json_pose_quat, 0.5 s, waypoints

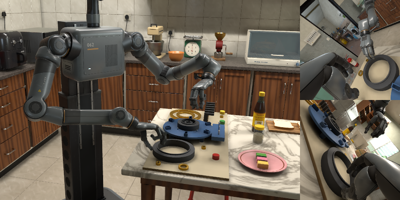R 457 63 67, 40 21 -89, 32 88 34, 39, tips 17 19 123, 26 75 125, 6 75 124, -13 40 67. L 505 282 220, 25 -21 -95, -15 96 -25, 40, tips 17 -18 123, 26 -75 124, 6 -75 124, -13 -41 67. Base. Camera 1419 -828 681, -72 63 -29, 66 75 2
{"right": {"position": [0.457, 0.063, 0.067], "rotation": [0.179, 0.194, 0.954, 0.144], "gripper": 0.039, "thumb": [0.017, 0.019, 0.123], "index": [0.026, 0.075, 0.125], "middle": [0.006, 0.075, 0.124], "ring": [-0.013, 0.040, 0.067]}, "left": {"position": [0.505, 0.282, 0.220], "rotation": [0.115, -0.089, 0.983, -0.115], "gripper": 0.040, "thumb": [0.017, -0.018, 0.123], "index": [0.026, -0.075, 0.124], "middle": [0.006, -0.075, 0.124], "ring": [-0.013, -0.041, 0.067]}, "base": [0.000, 0.000, 0.000]}

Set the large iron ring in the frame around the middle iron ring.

{"right": {"gripper": 0.042, "thumb": [0.017, 0.018, 0.124], "middle": [0.006, 0.076, 0.125]}, "left": {"position": [0.516, 0.226, 0.070], "rotation": [0.121, 0.139, 0.963, -0.195], "gripper": 0.042, "thumb": [0.017, -0.017, 0.124], "index": [0.026, -0.076, 0.124], "middle": [0.006, -0.076, 0.124]}}
